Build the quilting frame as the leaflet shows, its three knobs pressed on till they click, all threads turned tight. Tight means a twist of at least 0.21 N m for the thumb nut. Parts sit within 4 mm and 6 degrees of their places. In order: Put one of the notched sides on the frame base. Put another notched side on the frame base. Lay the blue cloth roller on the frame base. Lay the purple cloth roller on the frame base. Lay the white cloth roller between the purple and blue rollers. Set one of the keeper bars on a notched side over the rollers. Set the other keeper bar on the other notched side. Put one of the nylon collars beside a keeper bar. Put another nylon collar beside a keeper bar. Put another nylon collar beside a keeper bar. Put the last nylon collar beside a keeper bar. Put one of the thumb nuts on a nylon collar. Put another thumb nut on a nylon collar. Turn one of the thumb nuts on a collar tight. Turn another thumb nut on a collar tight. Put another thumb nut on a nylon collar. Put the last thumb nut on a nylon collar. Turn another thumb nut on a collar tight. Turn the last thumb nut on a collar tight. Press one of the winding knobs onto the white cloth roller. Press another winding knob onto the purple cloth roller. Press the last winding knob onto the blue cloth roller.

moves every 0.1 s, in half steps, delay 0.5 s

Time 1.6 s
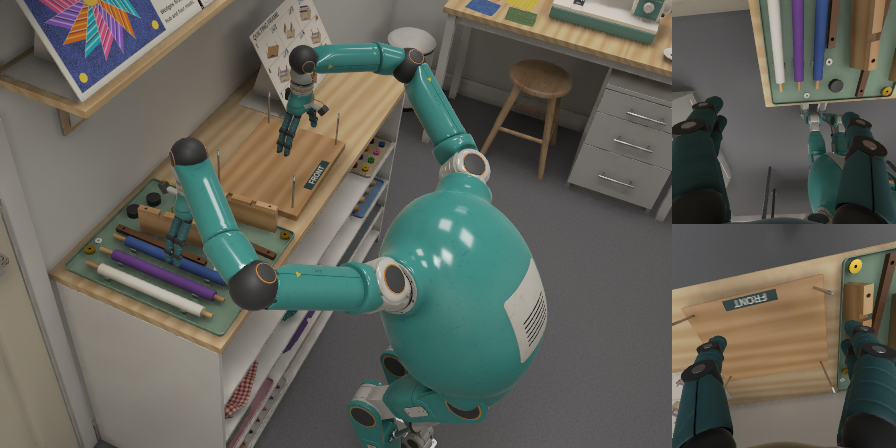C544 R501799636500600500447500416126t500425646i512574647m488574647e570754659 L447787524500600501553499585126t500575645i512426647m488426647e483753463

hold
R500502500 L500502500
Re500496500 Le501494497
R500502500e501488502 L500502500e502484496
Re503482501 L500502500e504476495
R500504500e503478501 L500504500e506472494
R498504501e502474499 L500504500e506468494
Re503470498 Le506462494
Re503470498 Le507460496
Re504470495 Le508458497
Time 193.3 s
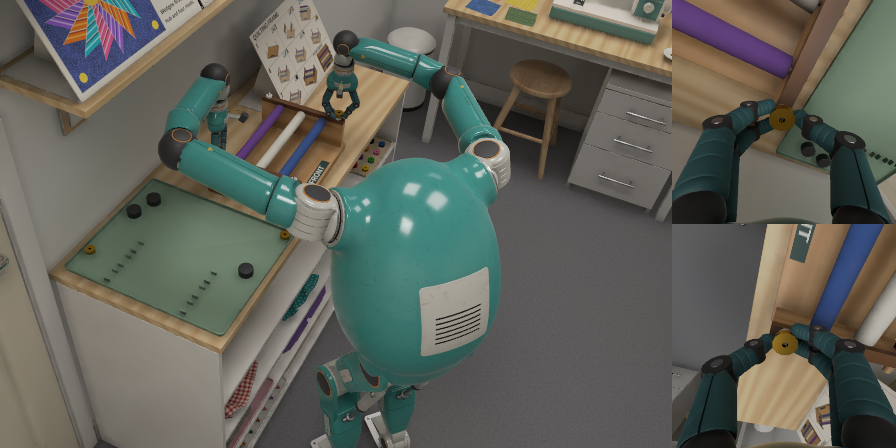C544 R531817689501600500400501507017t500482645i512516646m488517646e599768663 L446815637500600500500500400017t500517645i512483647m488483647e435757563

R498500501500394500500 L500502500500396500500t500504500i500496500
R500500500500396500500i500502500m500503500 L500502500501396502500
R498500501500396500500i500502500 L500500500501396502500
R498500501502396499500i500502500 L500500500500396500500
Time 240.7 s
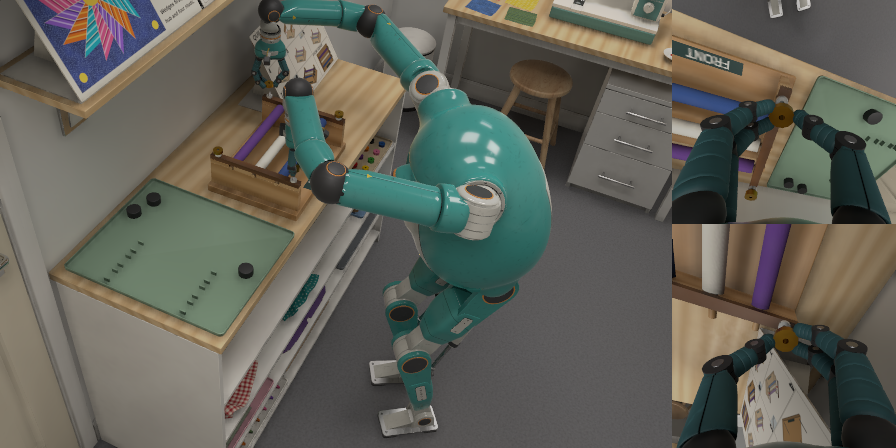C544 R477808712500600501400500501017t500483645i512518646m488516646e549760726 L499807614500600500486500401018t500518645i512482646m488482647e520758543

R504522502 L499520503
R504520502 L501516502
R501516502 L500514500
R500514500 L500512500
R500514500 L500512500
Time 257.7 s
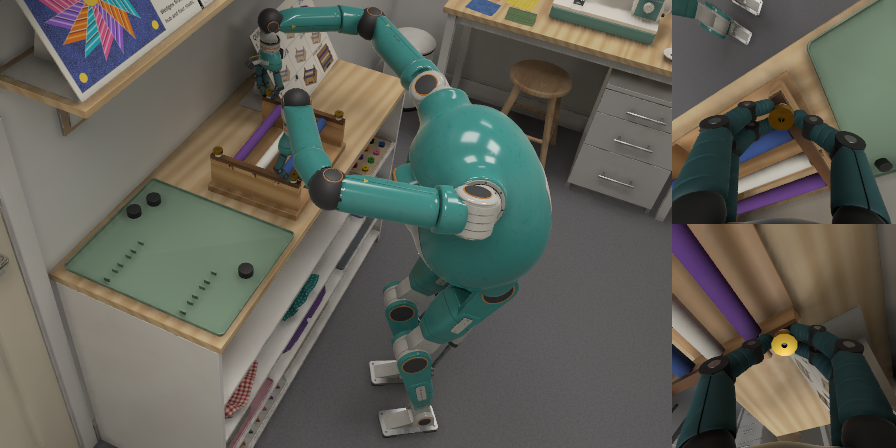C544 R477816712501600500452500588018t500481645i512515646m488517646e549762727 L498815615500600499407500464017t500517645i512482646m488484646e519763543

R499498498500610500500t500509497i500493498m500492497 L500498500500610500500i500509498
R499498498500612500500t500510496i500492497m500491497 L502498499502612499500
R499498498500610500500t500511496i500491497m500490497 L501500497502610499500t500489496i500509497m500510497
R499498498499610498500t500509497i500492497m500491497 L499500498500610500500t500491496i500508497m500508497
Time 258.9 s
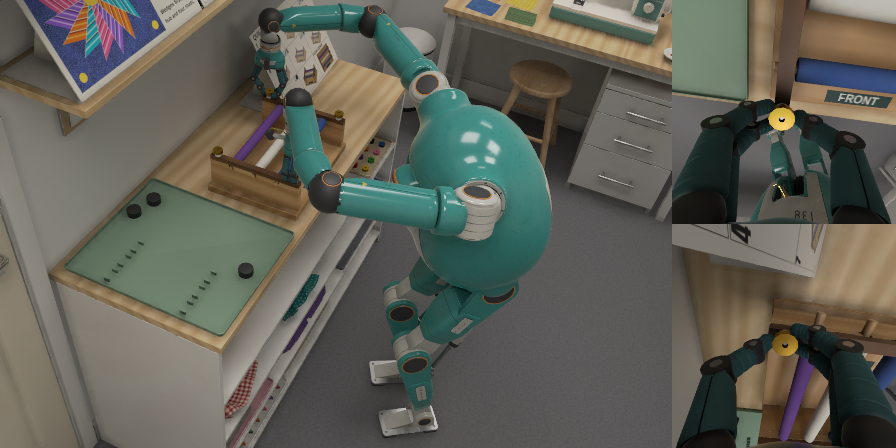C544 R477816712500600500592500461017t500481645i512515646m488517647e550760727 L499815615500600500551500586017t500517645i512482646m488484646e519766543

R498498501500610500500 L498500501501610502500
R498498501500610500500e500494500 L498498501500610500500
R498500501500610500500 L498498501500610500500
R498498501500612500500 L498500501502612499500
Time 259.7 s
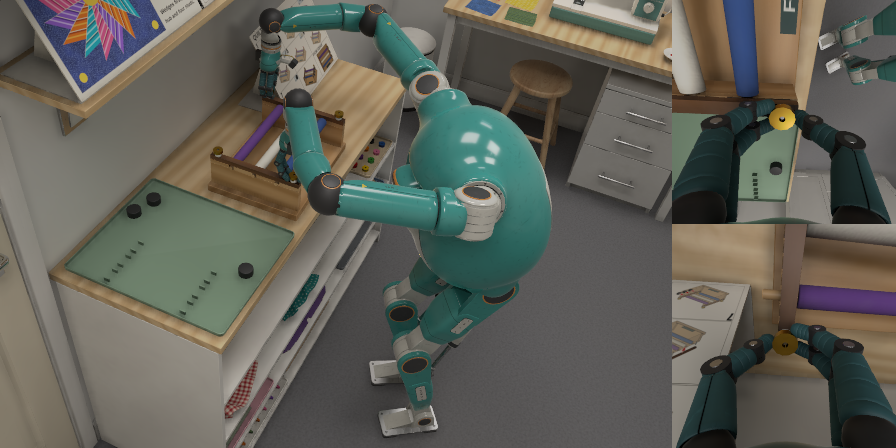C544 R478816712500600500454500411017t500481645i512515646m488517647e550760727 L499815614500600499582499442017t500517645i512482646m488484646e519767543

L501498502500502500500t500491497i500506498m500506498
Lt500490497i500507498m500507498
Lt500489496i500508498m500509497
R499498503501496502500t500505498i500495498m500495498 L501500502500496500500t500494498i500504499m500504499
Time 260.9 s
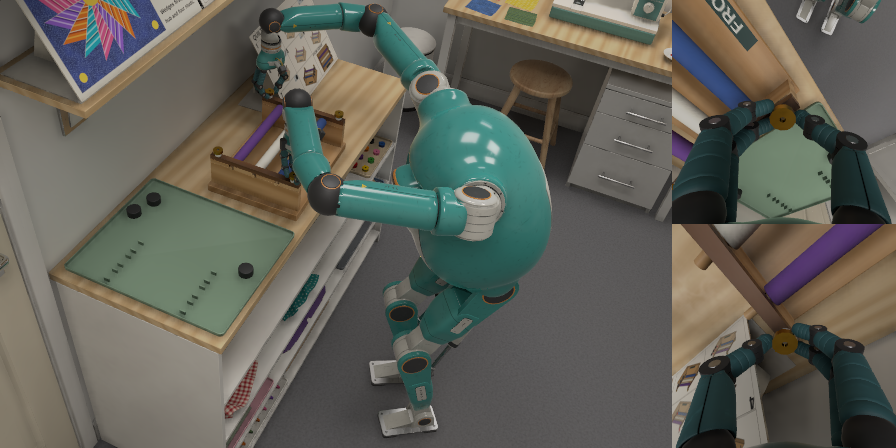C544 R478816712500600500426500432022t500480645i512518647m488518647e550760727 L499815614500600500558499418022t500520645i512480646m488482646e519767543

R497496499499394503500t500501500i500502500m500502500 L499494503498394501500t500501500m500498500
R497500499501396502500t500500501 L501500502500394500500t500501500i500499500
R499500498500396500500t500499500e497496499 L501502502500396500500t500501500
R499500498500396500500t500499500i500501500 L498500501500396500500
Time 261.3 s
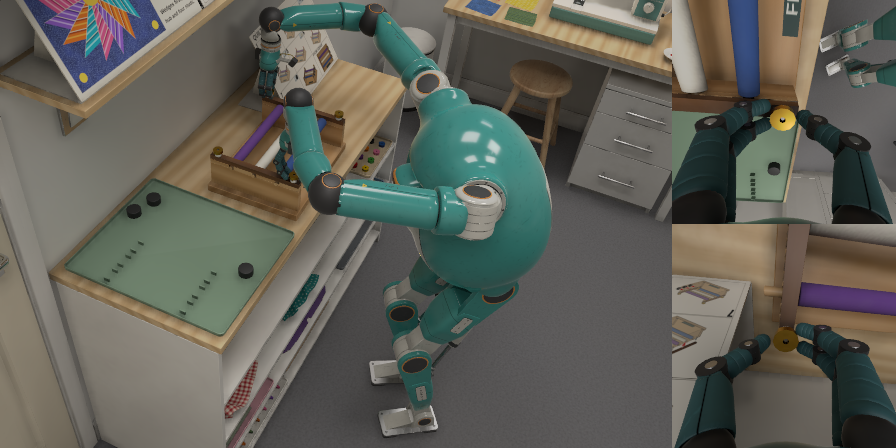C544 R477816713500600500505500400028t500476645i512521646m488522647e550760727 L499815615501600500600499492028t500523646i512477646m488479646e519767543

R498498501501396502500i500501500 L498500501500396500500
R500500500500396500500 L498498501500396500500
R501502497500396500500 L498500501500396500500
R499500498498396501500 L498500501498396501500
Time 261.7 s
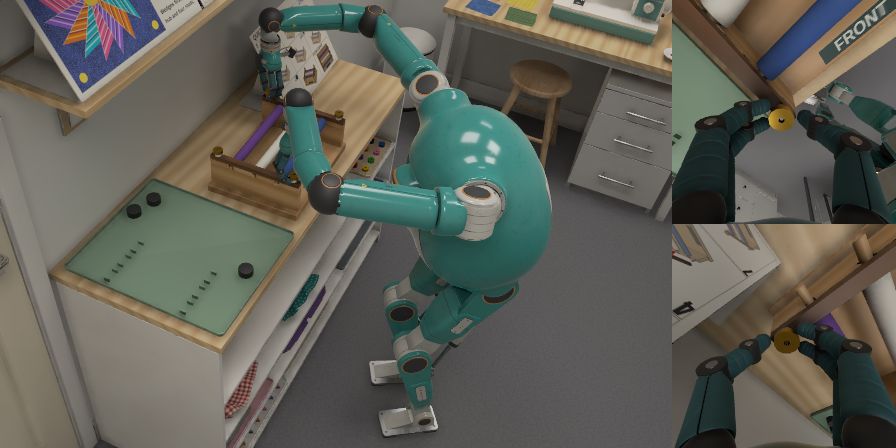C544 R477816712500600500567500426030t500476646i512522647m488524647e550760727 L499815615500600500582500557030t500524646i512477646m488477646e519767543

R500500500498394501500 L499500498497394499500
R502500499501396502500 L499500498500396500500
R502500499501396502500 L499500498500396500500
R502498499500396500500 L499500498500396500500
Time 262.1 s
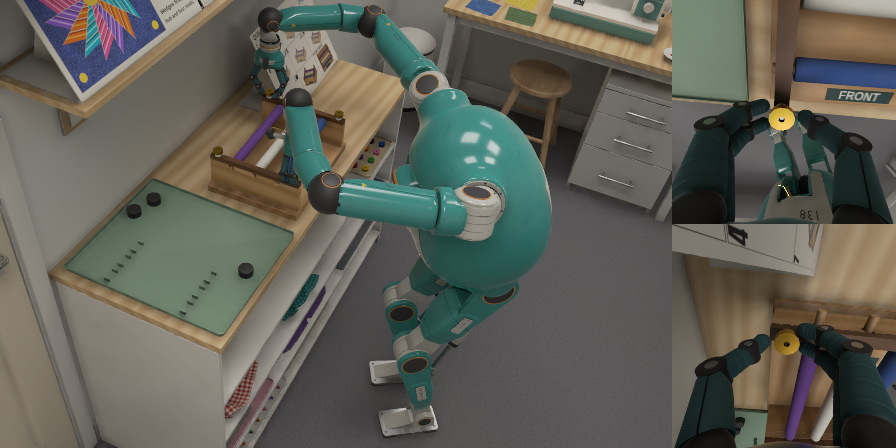C544 R477816712500600499600500495031t500476645i512523647m488524647e549761727 L499815615500600500518500598030t500524646i512477646m488477646e519766544

R502500499498396501500e497496499 L497500499500396500500
R502500499498396501500 L499500498500396500500
R502500499501394502500 L500498500499394498500
R502502499501396502500 L502500499499396498500
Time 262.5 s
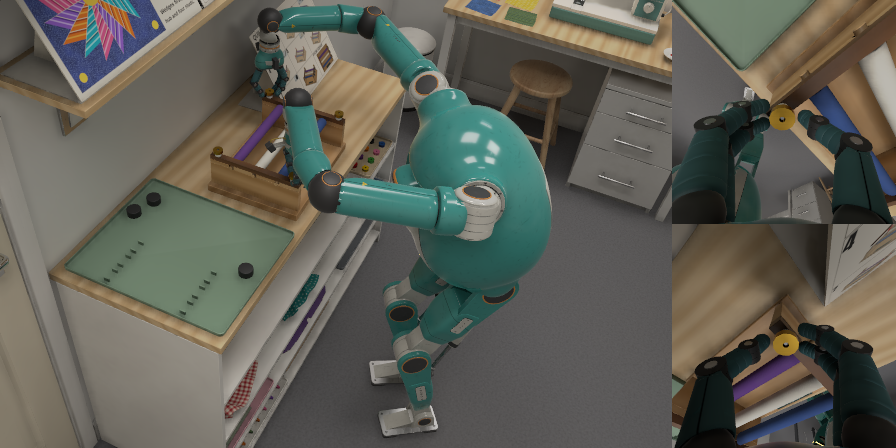C544 R477816712500600500574500567031t500476645i512523647m488524647e549762727 L499815615500600500443500582030t500524646i512476646m488477646e519765543

R500500500500396500500 L502500499498396501500
R501498502500396500500 L501500497498396501500
R501500502498396501500 L499500498500396500500
R501500502498396501500 L500500500500394500500
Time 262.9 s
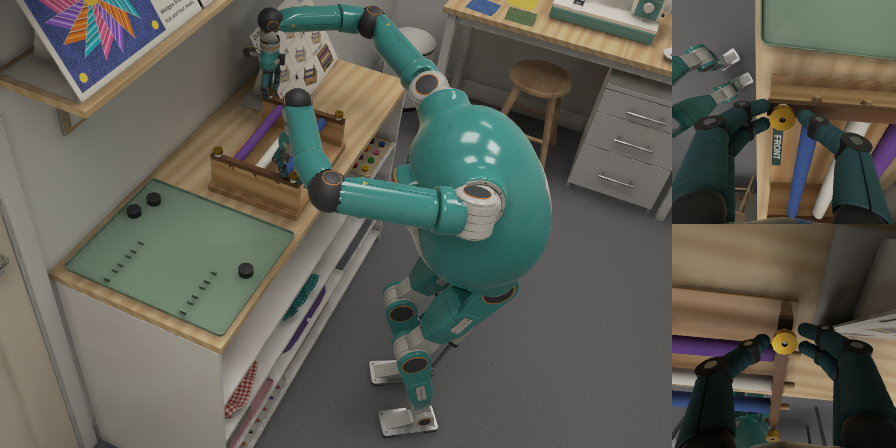C544 R477816712501600500505500600031t500476645i512523647m488524647e549761727 L498815615500600500402500518030t500524646i512476646m488477646e519764543

R501500502500396500500e503494501 L502500499500394500500
R501500502501394502500 L502500499500396500500
R501498502501396502500 L502500499500396500500
R501500502500420500500 L502500499500420500500
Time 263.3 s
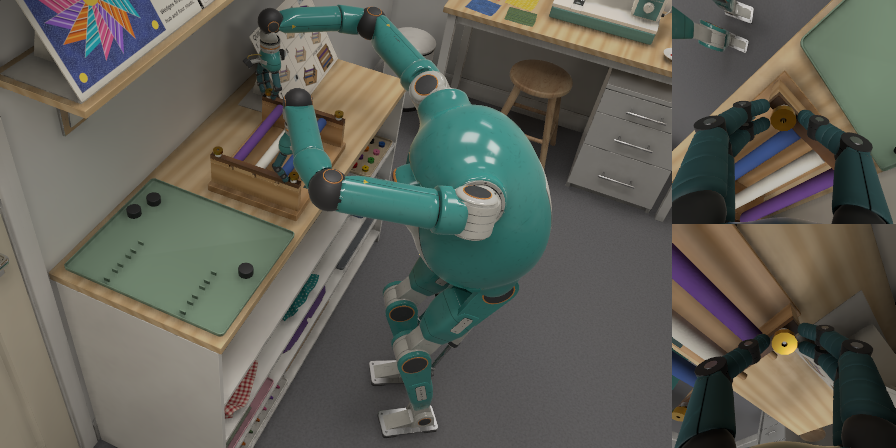C544 R478816712501600500433500574031t500476645i512523647m488524647e550762727 L499815614500600499418500443030t500524646i512476646m488477646e519763543

R498500501500460500500 L500500500500462500500
L500500500500490500500
R500500500
hold
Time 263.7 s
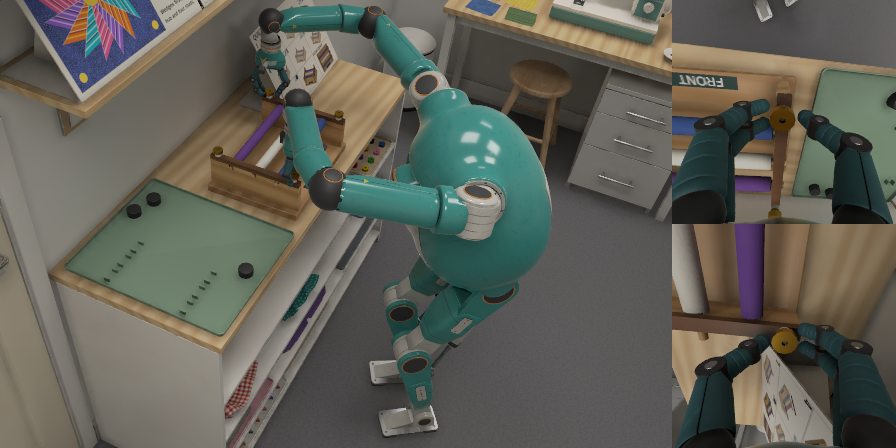C544 R478816712500600501400500505031t500476645i512523647m488524647e550761727 L499815614500600500482500402030t500524646i512476646m488477646e519762543

R500500500500502500500t500504500i500495500m500494500 Lt500495500i500504500m500505500
R500500500500506500500 L500500500500504500500
R502502499500512500500t500504500i500495500m500494500 L500500500500512500500t500495500
R502502499500520500500t500504500i500495500m500494499 L500500500500520500500t500495500i500504500m500505500
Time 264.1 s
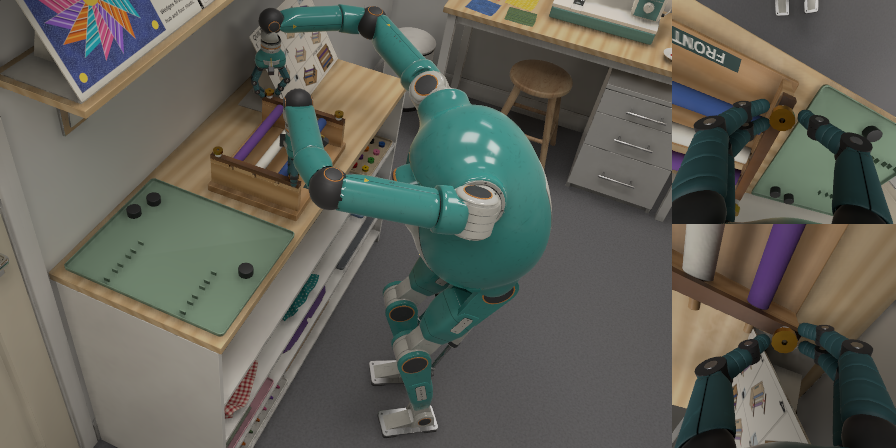C544 R478816712500600501401500487031t500476645i512523647m488524647e550762727 L499815614500600500499500400030t500524646i512476646m488477646e519762543

R501500497499544498500t500504500i500495500m500494499 L498500501500544500500t500499500i500504501m500502500
R499500498499578498500t500501499i500498499m500497499 L498500501500578500500m500499500
R499500498500602500500t500506498i500496498m500494498 L498500501500602500500t500496498i500501499m500502499
R500500500502608499500t500511496i500493497m500491497 L500500500500610500500t500491497i500504498m500506498
R500500500500610500500t500513495i500492497m500490496 L500500500500610500500t500486495i500507497m500511497
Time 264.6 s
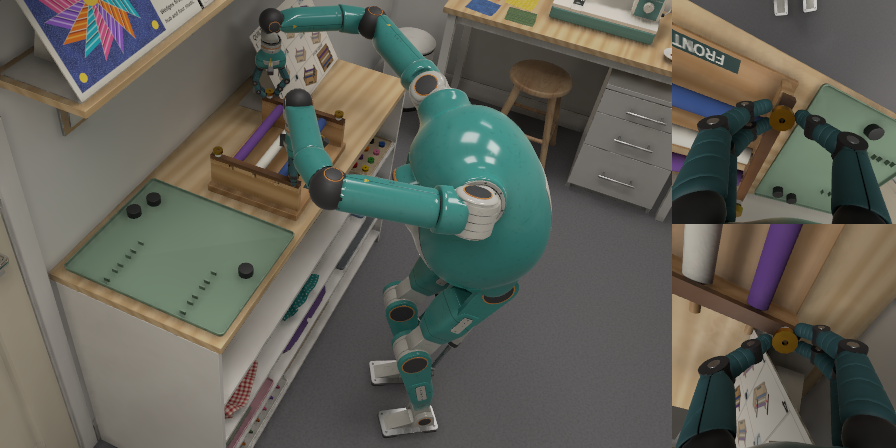C544 R478816712500600501400500494022t500479645i512519647m488519647e550762727 L499815614500600500493500400023t500520646i512480646m488481647e519762543

R499500498500612500500i500491497m500489496 L499500503500610500500t500486495i500508497m500511496
R499498498500610500500 L499500503500610500500m500512496
R499498498499610498500e499492498 L501500502500612500500
R497498499499610498500 L502498503500612500500
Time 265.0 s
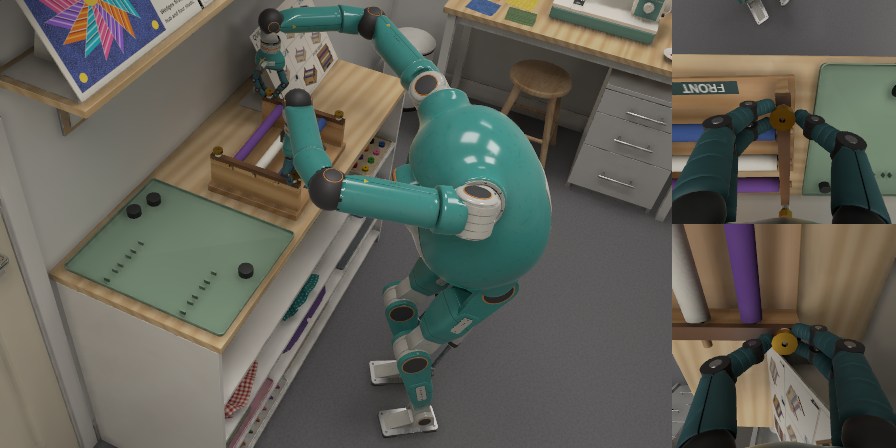C544 R478816712500600500415500552019t500481645i512516646m488517647e550762727 L498815614500600500438500422021t500519646i512482647m488481647e519763543

R498498501500610500500 L502500503502610499500
R500498500502610499500 L503500501502610499500
R498498501502610499500 L503498501500610500500
R498500501500612500500 L503500501500610500500
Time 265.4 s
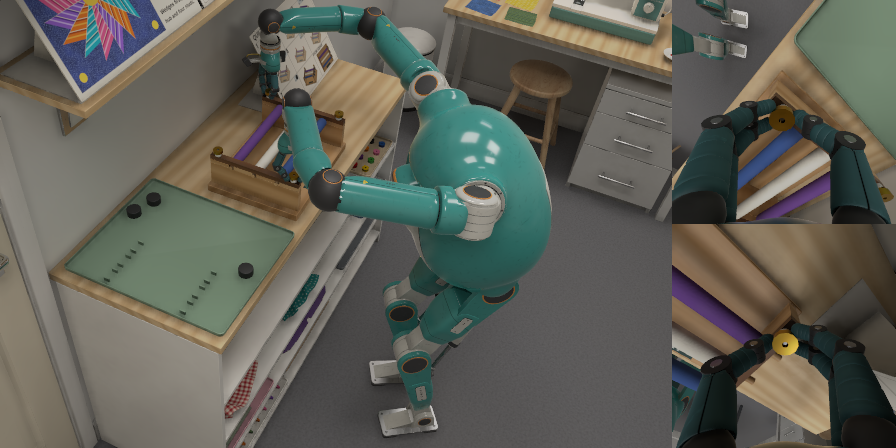C544 R477816712501600500480500598017t500482645i512516646m488517646e550762727 L498815615500600500400500493018t500517645i512483646m488482647e519764543

R498498501500612500500 L503498501500612500500
R498498501500610500500 L503498501500610500500
R498498501500610500500 L503500501500610500500
R500498500500610500500 L504500499502610499500
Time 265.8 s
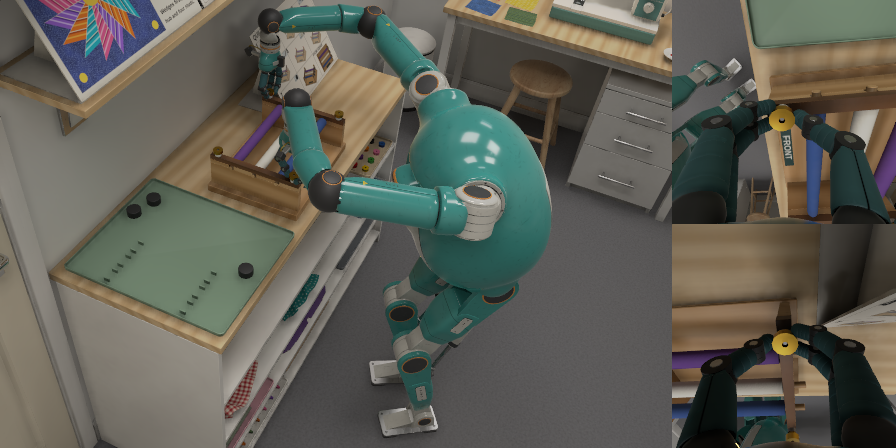C544 R477816712501600500559500581017t500482645i512516646m488516646e549761727 L498815615500600500427500569018t500518645i512483646m488482646e519765544

R501498502500610500500e500492500 L503498498502610499500
R501498502499610498500 L502498499500610500500
R501498502500610500500 L502500499500610500500
R500500500500612500500 L501500497500612500500
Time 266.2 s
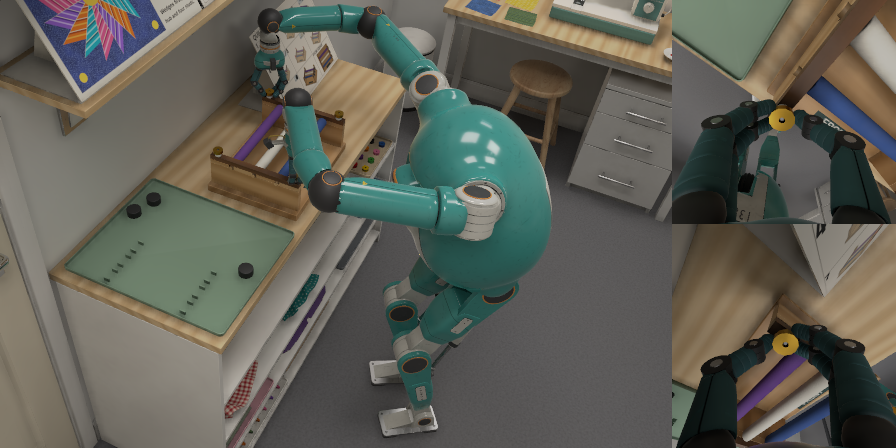C544 R477817712500600499599500511017t500482645i512516646m488517647e550761727 L499815615500600499501501600018t500517645i512483646m488482646e519765544

R500498500500612500500 L501498497502612499500
R500498500499610498500 L501498497502610499500
R501498502501610497500 L501500497500610500500
R500498500502610499500 L499500498501610502500
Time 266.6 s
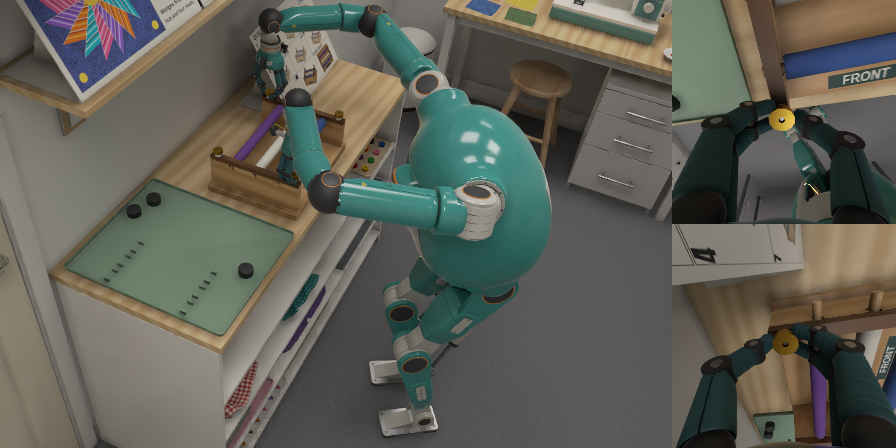C544 R477817712500600499576500435017t500482645i512516646m488517646e550760727 L499815615500600499574500567018t500517645i512483646m488482647e519766544

R500500500500612500500e501492502 L499498498500610500500
R500498500500610500500 L499498498500610500500
R500498500500610500500 L500500500502610499500
R500500500500586500500 L500500500502586499500t500489496i500506498m500511497
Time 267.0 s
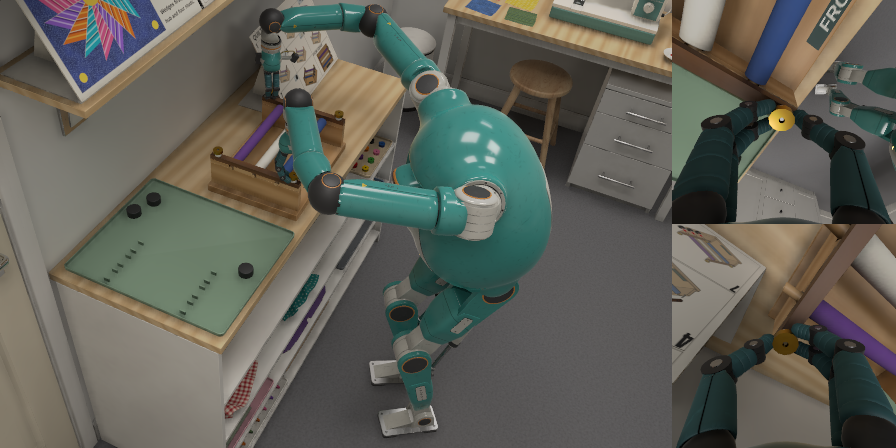C544 R477817712500600500503500400017t500482645i512516646m488517646e550760727 L499815615501600500600499490018t500517645i512483646m488482647e519766543

R500498500500542500500 L500498500500542500500t500490497m500510497
Lt500491497i500504499m500509497
hold
hold
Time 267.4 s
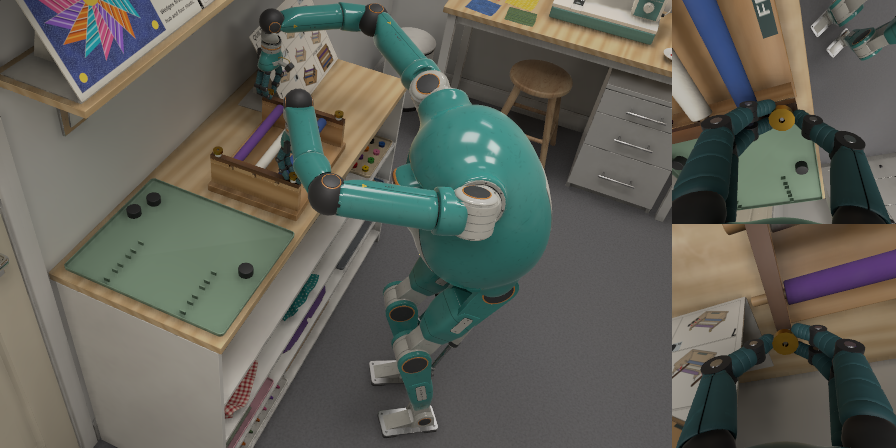C544 R478817712500600501428500430017t500482645i512516646m488516646e551759727 L499815614500600499560499420018t500517645i512483646m488482647e519767543

R501498502500496500500t500506498i500496499m500495498 L500500500500496500500t500495498i500502499m500505498
R501498502500486500500t500501500i500499500m500499500 L501500502500486500500t500500501i500501500m500501500
R499500503500450500500t500498500i500501500m500501500 L501500502500452500500t500502500i500499500m500499500
R499500503500416500500t500497500i500503500m500503500 L501500502500416500500t500503500i500497500m500497500
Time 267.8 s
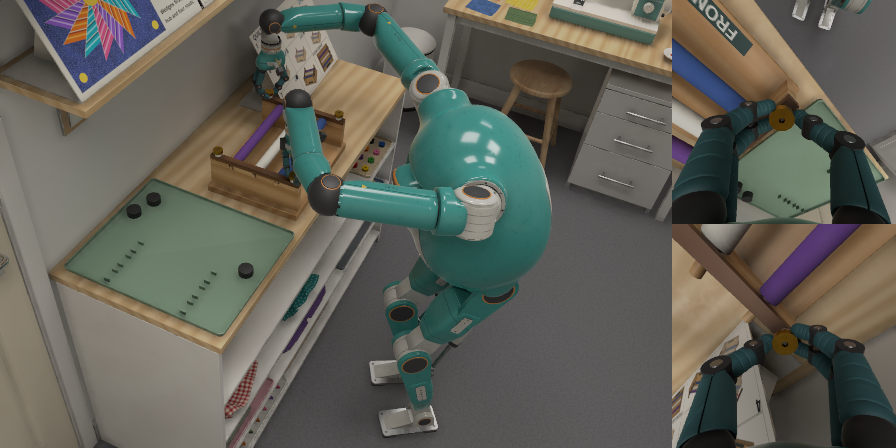C544 R478817712500600501411500454017t500482645i512516646m488516646e551759727 L499815614500600500535499406018t500518646i512483646m488482647e519767543

R498500501500400500500t500496500i500504500m500504500 L500500500500398500500t500504499i500495500m500496500
R500500500500396500500m500504500 L500500500500396500500t500505499i500494500m500495500
R500500500500394500500t500499500 L501500502500396500500m500497500
R500500500500394500500e500494500 L501500502500396500500i500498501
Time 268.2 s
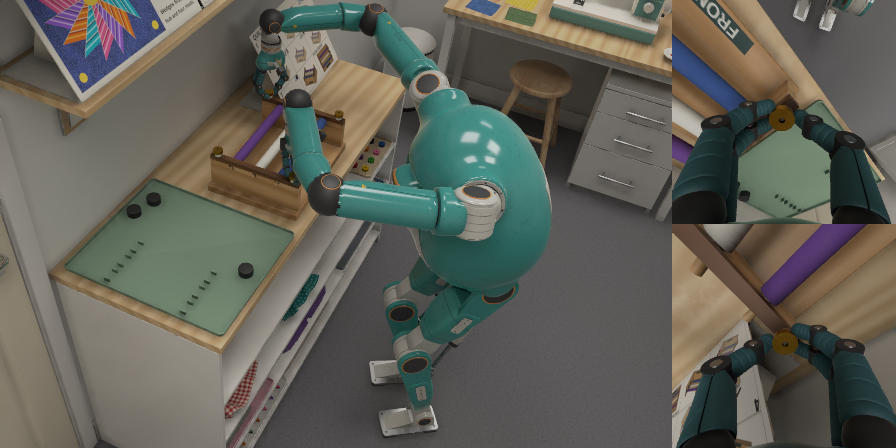C544 R478816712500600500421500439020t500480645i512517647m488517647e551759727 L499815614500600500550500413021t500519646i512482646m488481647e519767543

R497500499501396502500i500502500m500502500 L501500502500396500500e499504503
R497498499499396503500t500499500 L500500500499396498500
R499502498500396500500 L498502501499396498500
R500500500500396500500i500501500 L498498501498396501500
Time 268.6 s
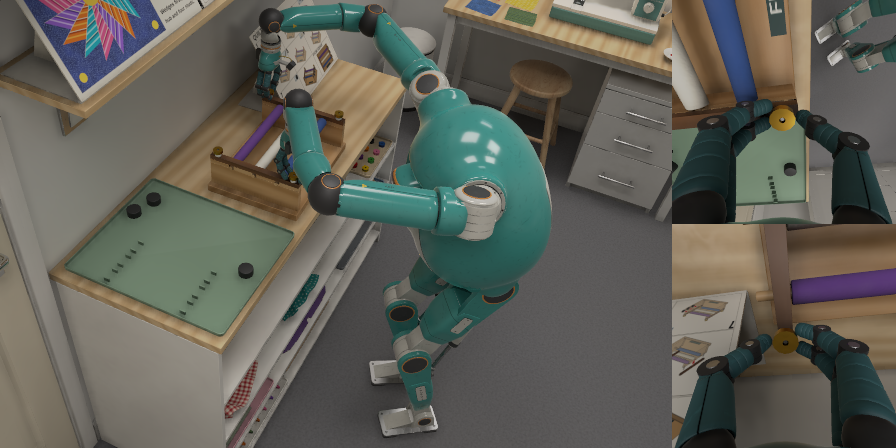C544 R478816713500600500475500403027t500477645i512521647m488521647e550760727 L499815615500600500593500463029t500523645i512478646m488477647e519766543

R499500498500396500500t500499500i500501500 L498500501498396501500
R499500498498394501500 L498500501500394500500
R499500498498396501500 L498500501500396500500
R500500500501396502500 L498500501500396500500
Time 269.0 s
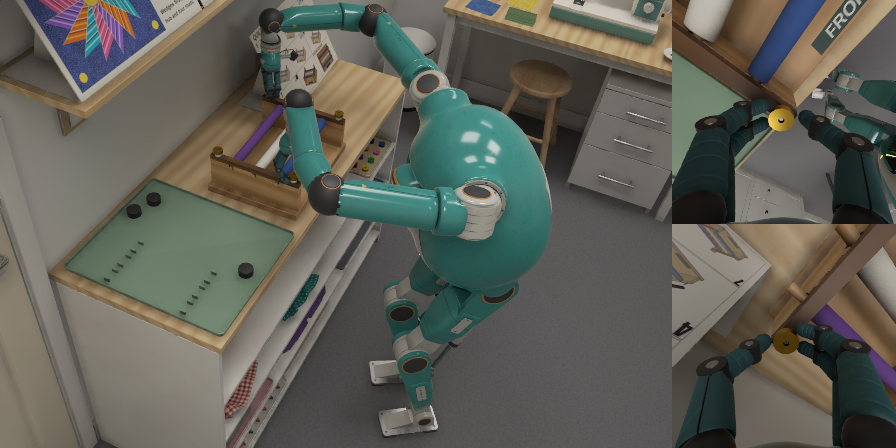C544 R477816712499600500551500414029t500477645i512522647m488523647e550760727 L499815615501600500592499540032t500525645i512476647m488476647e519767543

R502500499501396502500 L498500501500396500500
R501498497500396500500 L499500498498396501500
R501500497500394500500e500498500 L499500498498394501500
R500500500498394501500 L499500498500396500500
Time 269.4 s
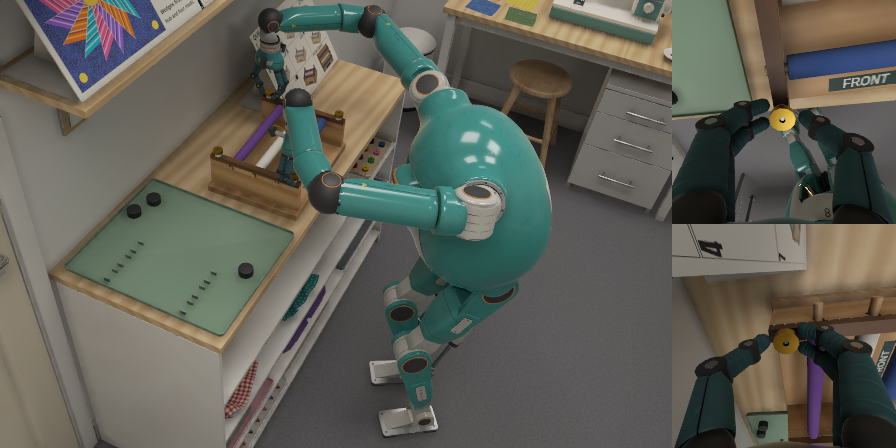C544 R477816712500600499597500476030t500476645i512523647m488523647e550761727 L499815615501600500537500593032t500525645i512476647m488476647e519766544

R502500499498396501500 L499500498500396500500
R502498499499396503500 L497496499500396500500
R502500499501396502500 L499500498499396498500
R501500502501396502500 L499500498499396498500
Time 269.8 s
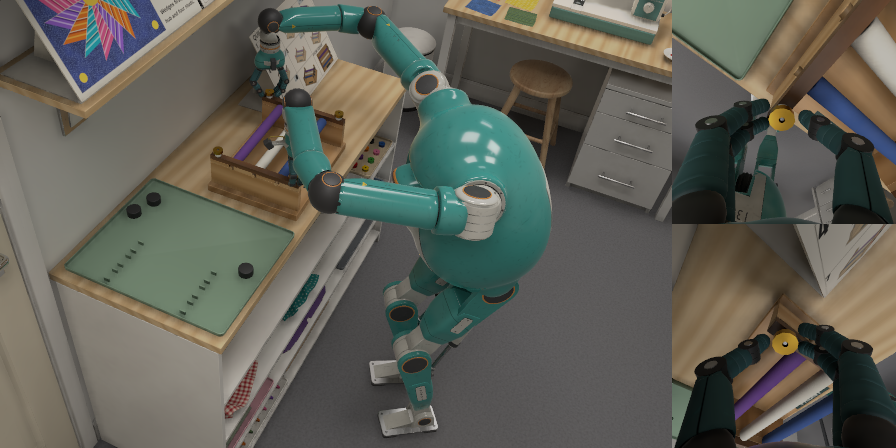C544 R477816712501600499586500551030t500476645i512523647m488523647e549761727 L499815615500600500460500592032t500525645i512476647m488476647e519766544

R500500500500394500500 L500500500500394500500
R501500502500396500500e500496500 L502500499498396501500
R503500501500396500500 L502500499498396501500
R503498501498396501500 L502500499500394500500
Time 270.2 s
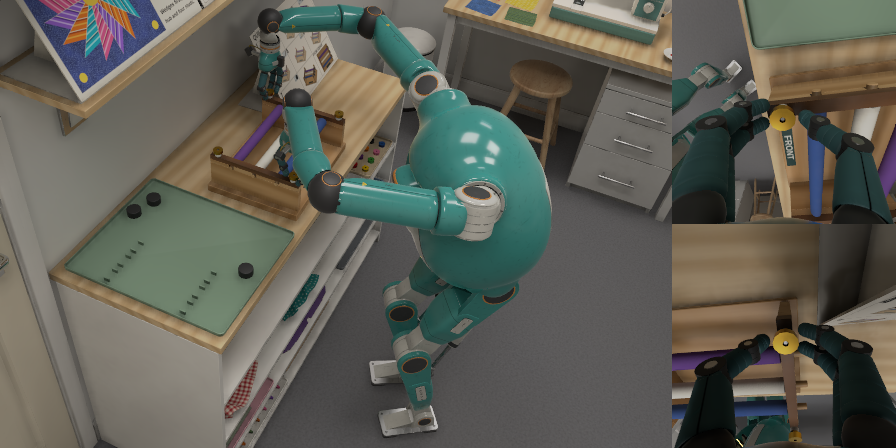C544 R477816712500600499525500597030t500476645i512523647m488523647e550762727 L498815615500600500407500538032t500525645i512476647m488476647e519765543

R501502502498396501500 L501500497500394500500
R500500500500396500500 L499500498500396500500
R500500500501394502500 L500500500500396500500
R501500502501402502500 L503500501500404500500
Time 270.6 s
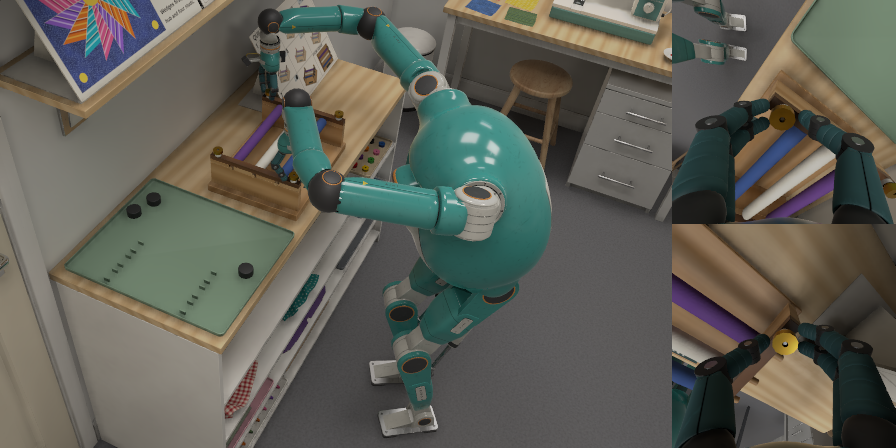C544 R478816712501600500449500586030t500476645i512523647m488523647e550761727 L498815615500600499408500461032t500525645i512476647m488476647e519764543

R499500503500438500500 L503500501500440500500
L500500500500478500500
R500500500
hold
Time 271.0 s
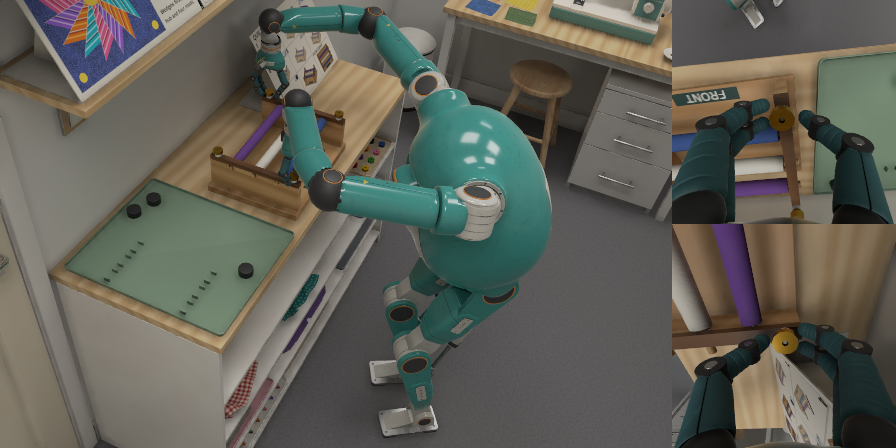C544 R478816712501600500403500525030t500476645i512523647m488523647e550762727 L498815614500600500463500407032t500525645i512476647m488476647e519763543

hold
hold
R500500500500502500500t500504501i500495500m500494500 L502500499500502500500t500496501i500506500m500506500
R500500500500508500500 L502500499500508500500
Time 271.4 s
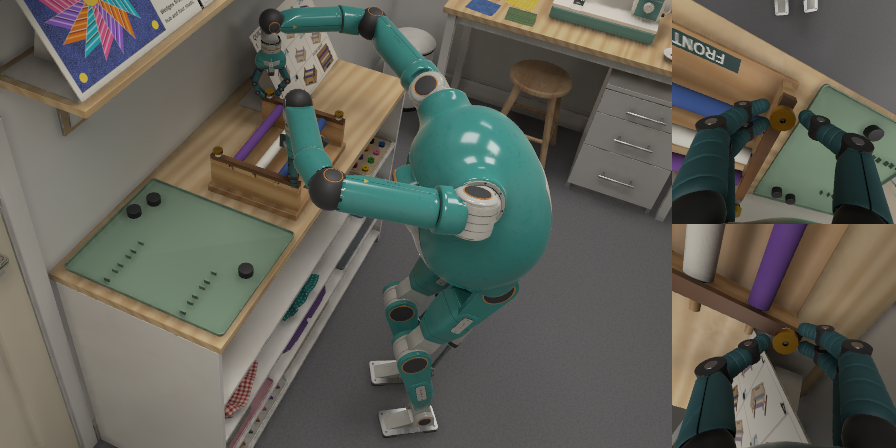C544 R478816712500600501401500488030t500476645i512523647m488523647e550762727 L499815614500600500499500400032t500525645i512476647m488476647e519763543

R500500500500516500500t500505500i500495500 L500500500500516500500t500496500i500506499
R499502498500528500500t500506500i500494500m500494500 L500500500500528500500t500494500i500506500m500506500
R499502498500560500500t500506500i500494500m500499500 L500500500500560500500t500494500i500501500m500506500
R499500498500590500500t500501500i500494500e496492498 L499500498500590500500i500501500m500501500
R499500498500604500500t500510496i500494498m500492497 L498500501500602500500t500495498i500505498m500505498
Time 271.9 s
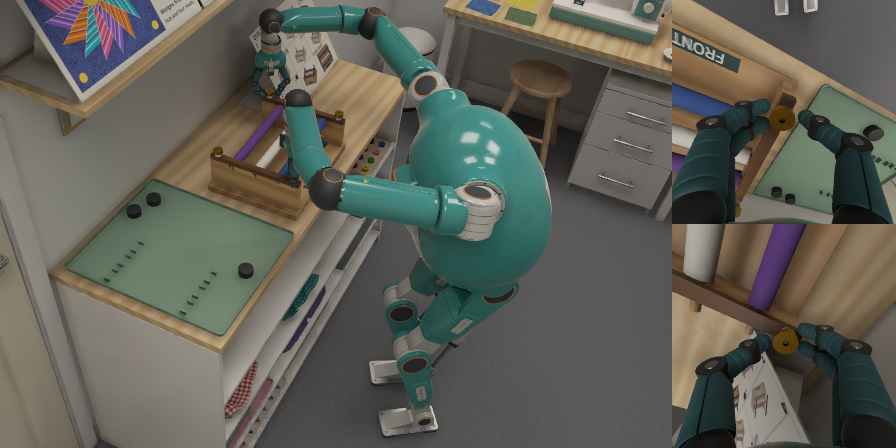C544 R478816712500600501400500490025t500478646i512521647m488520647e550762727 L499815614500600500496500400026t500523646i512480647m488480647e519763543

R500500500500606500500t500517492i500489495m500485494 L498500501500606500500t500486493i500514494m500513494
R500502500499606498500t500520491i500488494m500484494 L501500502500606500500t500478488i500520491m500521491
R500500500499606498500i500487494m500484494 L501500502500608500500t500476488i500520492m500521491
R500498500502606499500t500520491i500486494m500484494 L501498502500606500500t500478489i500518493m500519492
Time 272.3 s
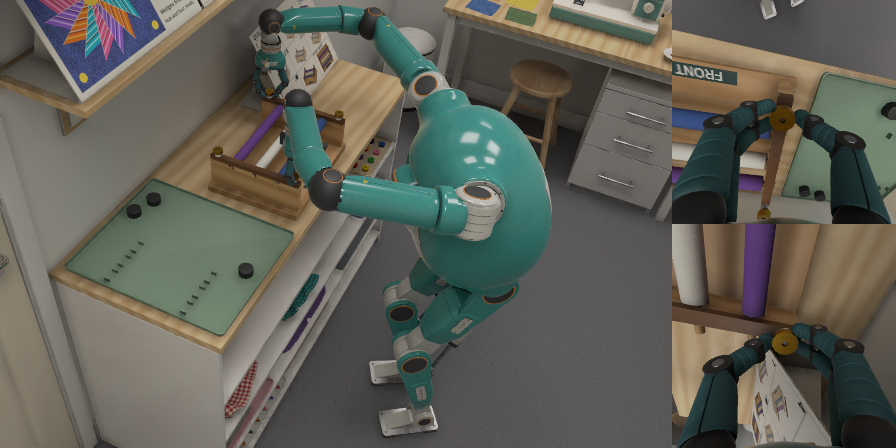C544 R478816712500600500405500532019t500481647i512516647m488519648e550762727 L499815614500600500455500411019t500518646i512482647m488482648e519763543

R500498500502608499500 L501498502502606499500t500478489m500519492
R500498500500608500500t500521491m500483494 L501498502502608499500t500476488i500519492m500520491
R500498500500606500500t500523489i500484493m500481493 L501498502500606500500t500479490i500517493m500518492
R500498500500606500500i500483493 L503496501500606500500t500484493i500513495m500514494
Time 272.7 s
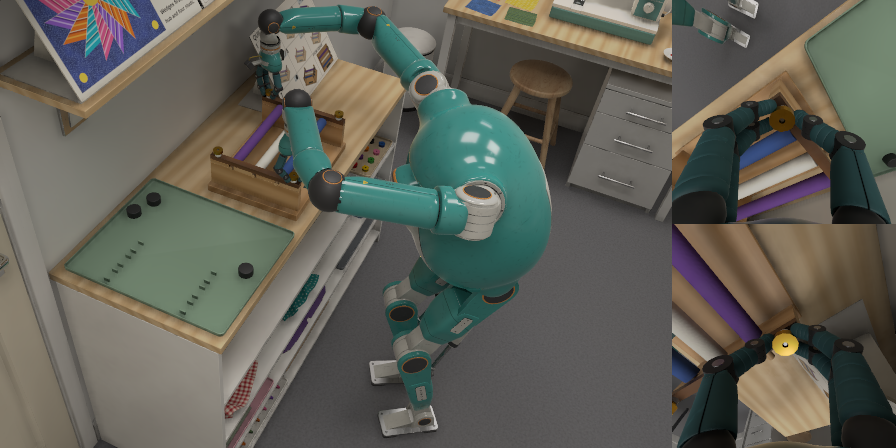C544 R477817712501600500457501590016t500482645i512515646m488516646e550762727 L498816615500600499405500469016t500517645i512484646m488484646e519764543

R500498500500606500500t500524488m500481492 L503496501500608500500m500514495
R500498500500608500500m500480492e500492500 L503498501500608500500t500482492i500514495m500515494
R500498500501606497500t500525487i500481492m500479491 L503498501500606500500t500479491i500516494m500517493
R500498500501606497500t500525488 L503498501502606499500t500482492i500514495m500515494
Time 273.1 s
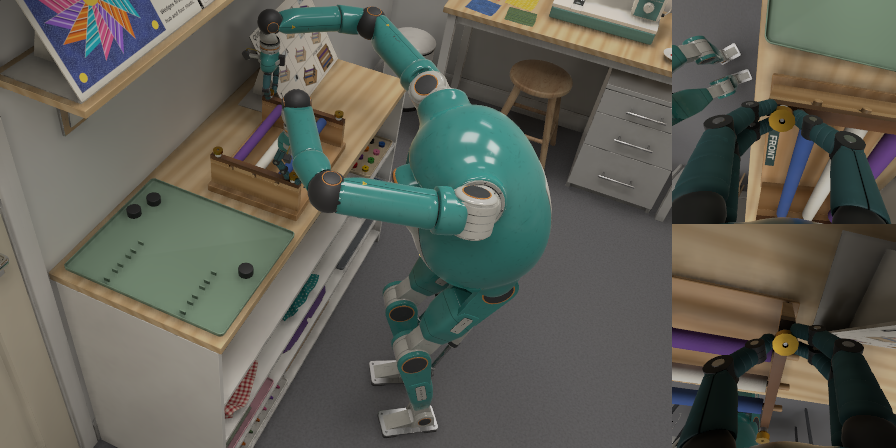C544 R477817712501600499535500594016t500483645i512515646m488516647e550762727 L498816615500600500411500546015t500517645i512484646m488484646e519765543

R500498500500606500500 L503498501502606499500t500480491i500516494m500517493
R500496500500606500500 L503498498501606502500t500477489i500518493m500519492
R500498500500608500500 L503498498501606502500t500483493i500514495m500515495
R500498500500608500500 L502498499500606500500t500482492m500515494
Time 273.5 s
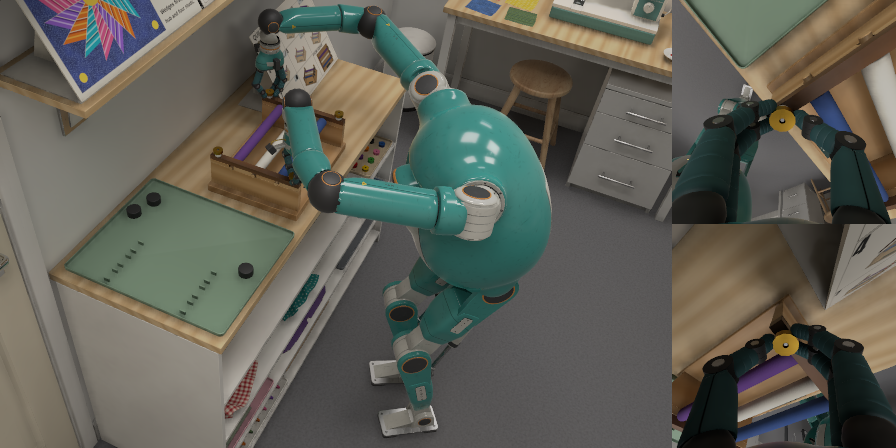C544 R477817712500600499591500541015t500483645i512515646m488516647e550761727 L499816615500600499472501596016t500517645i512484646m488484646e519766544

R500496500500606500500 L502498499500606500500t500483493m500514494
R500498500499606498500e500492500 L502498499500608500500
R500498500499600498500 L502498499500600500500
R500496500500562500500 L502498499500562500500t500481492i500516494m500516494
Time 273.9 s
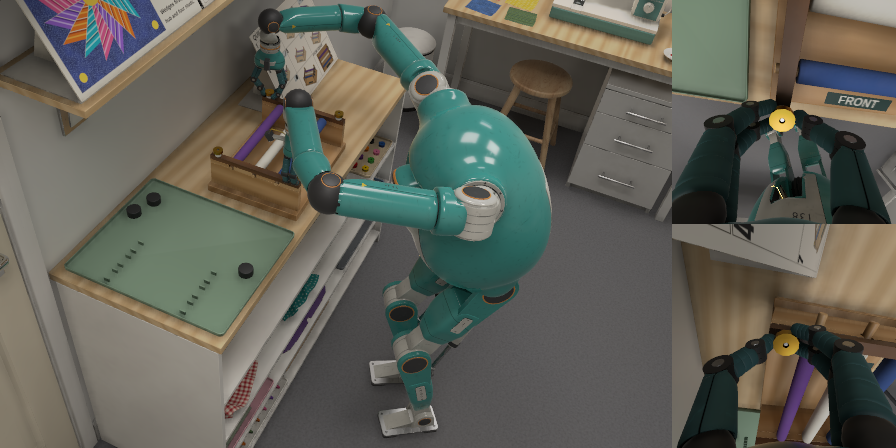C544 R477817712500600499593500463015t500483645i512515646m488516647e550761727 L499816615500600500549500587016t500517645i512484646m488484647e519766543

R499498498500524500500 L502498499500524500500t500479490i500518493m500518492
Lt500476488i500520491m500520491
hold
hold
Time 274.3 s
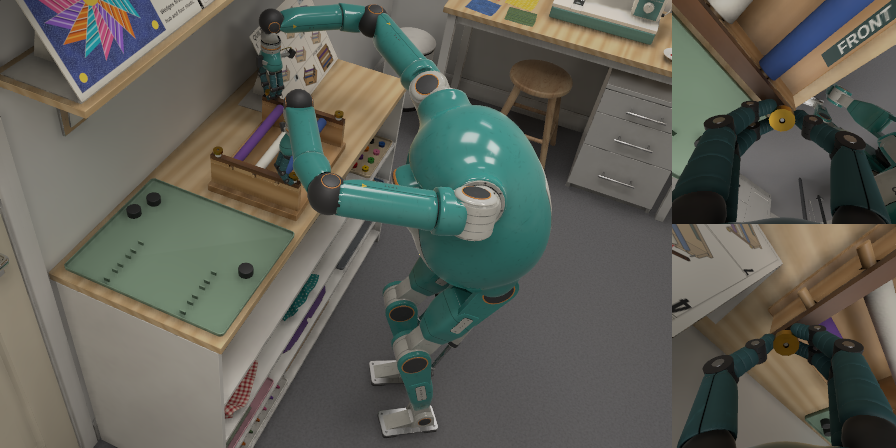C544 R477817713500600500540500409015t500483645i512515646m488516647e550760727 L499816615500600500596500529016t500517645i512484647m488484647e519767543

Li500520492
hold
L502496499
hold
hold
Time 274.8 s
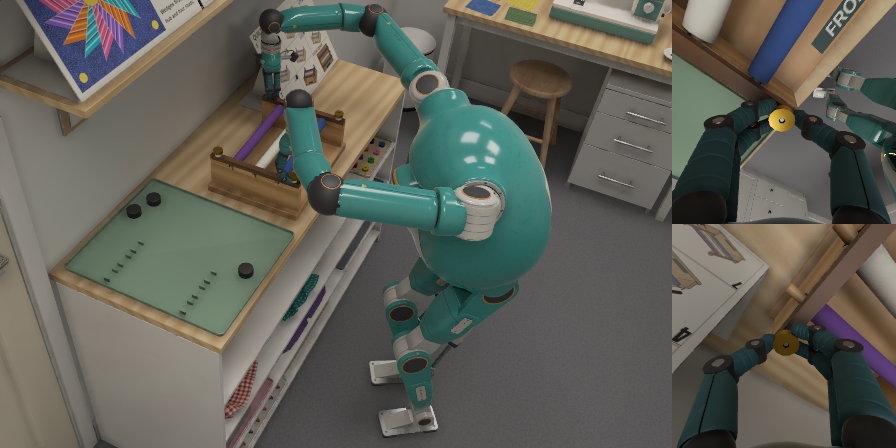C544 R477817713500600500530500405015t500483645i512515646m488516647e551760727 L499816615500600500598500519015t500517645i512484647m488484647e519767543

R499496498500542500500 L502496499500544500500
R500496500500578500500 L502496499500580500500
R500498500500558500500 L502496499500560500500
L502496499500524500500
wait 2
R499496498500544500500
R499496498500580500500
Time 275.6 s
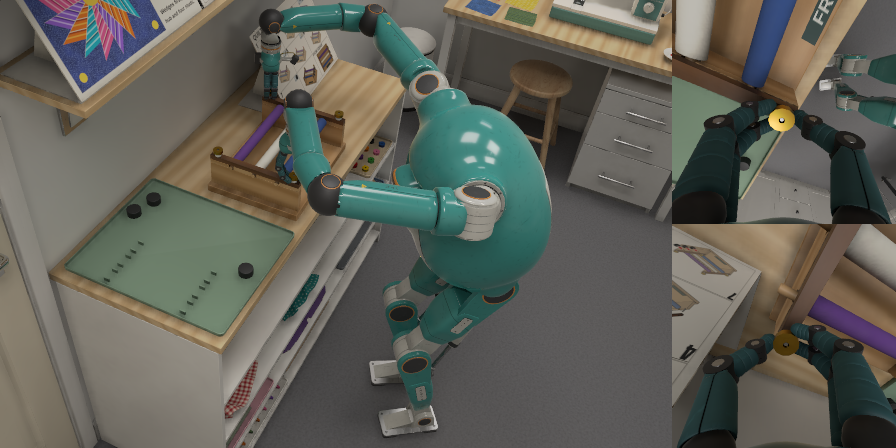C544 R478817713500600500497500400015t500483645i512515646m488516647e551760727 L499816614500600500599500485016t500517645i512484647m488484647e519767543

R499498498500560500500
hold
hold
hold
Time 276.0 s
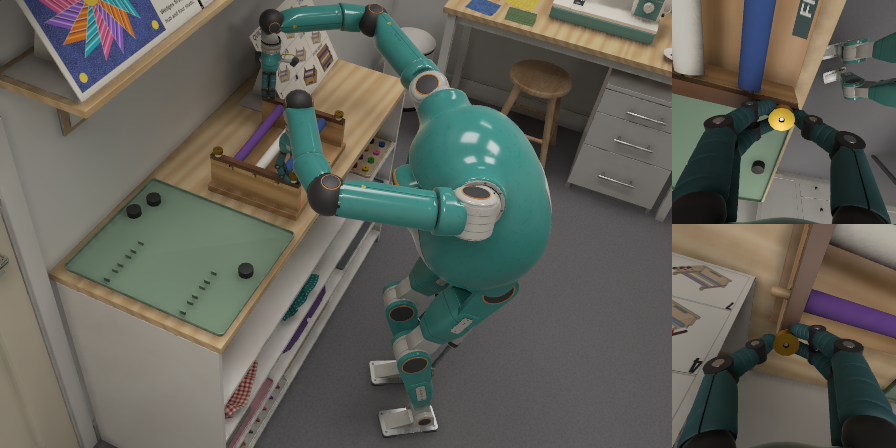C544 R478817713500600500490500401015t500483645i512515646m488516647e551760727 L499816614500600500598500481016t500517645i512483647m488485647e519767543

R498496501500528500500
R500496500500550500500
R497496499500538500500
R498498501499516503500
